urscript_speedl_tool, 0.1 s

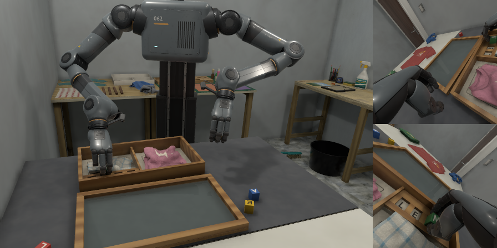R -251 485 816, 0 99 -10, 33 -10 -94, 21, tips 17 26 123, 25 63 125, 6 64 124, -14 43 56. L 117 391 920, -9 100 1, 10 0 99, 33, tips 17 -22 124, 26 -71 124, 6 -71 125, -15 -71 121. Base. Camera 541, 1 36 93, 100 -4 0

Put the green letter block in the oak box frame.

speedl(in_tool([0.000, 0.000, 0.000, 0.00, 0.00, 0.00]), a=5) # right
rq_move(237) # right
set_thumb([0.000, 0.000, 0.000]) # right
set_index([0.000, 0.000, 0.000]) # right
set_middle([0.000, 0.000, 0.000]) # right
set_ring([0.000, 0.000, 0.000]) # right
speedl(in_tool([0.000, 0.000, 0.000, 0.00, 0.00, 0.00]), a=5) # left
rq_move(168) # left
set_thumb([0.000, 0.000, 0.000]) # left
set_index([0.000, 0.000, 0.000]) # left
set_middle([0.000, 0.000, 0.000]) # left
set_ring([0.000, 0.000, 0.000]) # left
set_base([0.000, 0.000, 0.00])
